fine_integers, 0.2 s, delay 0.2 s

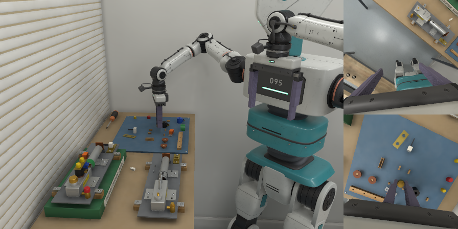R 229 -563 44, 0 0 -100, -50 -86 0, 25. L 290 78 324, 0 0 -100, 0 -100 0, 128. Base. Camera 1098 562 664, -60 -71 -37, -76 65 0
22917,-56334,4394,-30331,8168,-47,2461,29037,7770,32399,-31413,0,-5,12800,0,0,0

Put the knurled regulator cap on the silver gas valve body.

29343,-48277,7568,-31380,-1292,68,0,29083,7771,32357,-31417,0,0,12800,0,0,-2
